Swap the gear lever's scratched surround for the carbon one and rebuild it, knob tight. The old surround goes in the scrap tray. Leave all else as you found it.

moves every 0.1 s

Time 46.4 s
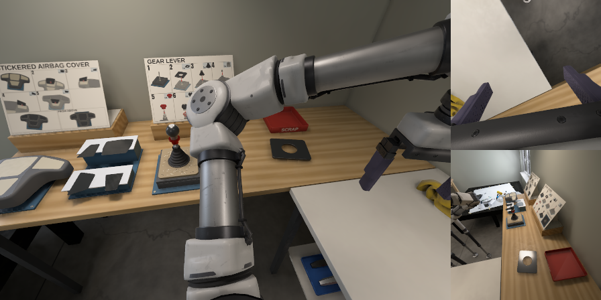C539 R574562301500600500401500515110e496541328

hold
B504500501
B513498503
B525497506
B537495509
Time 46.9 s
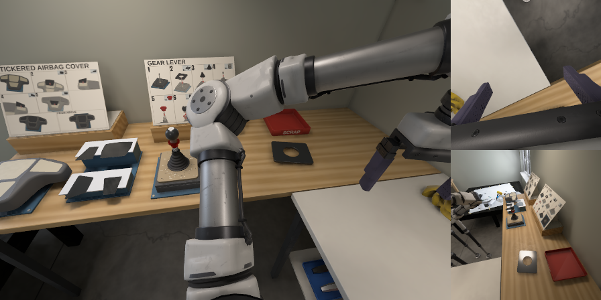C539 R574562301500600501401500515110e496541326

B548494512
B556494514
B561494515
B563493516
B563493516
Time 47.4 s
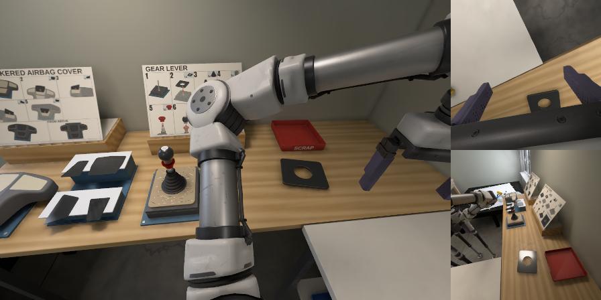C539 R574562301500600500401500515110e496541324

B560493515
B554494514
B546494512
B536496509
B524497506
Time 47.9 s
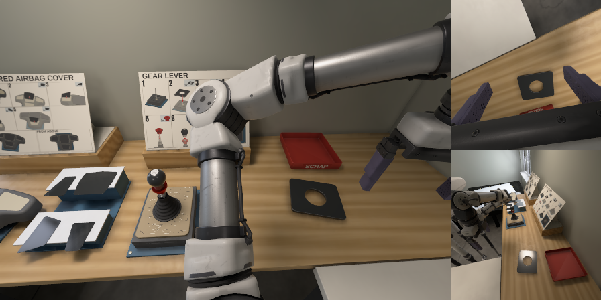C539 R574562301500600500401500515110e496541326

B511499503
hold
hold
hold
hold
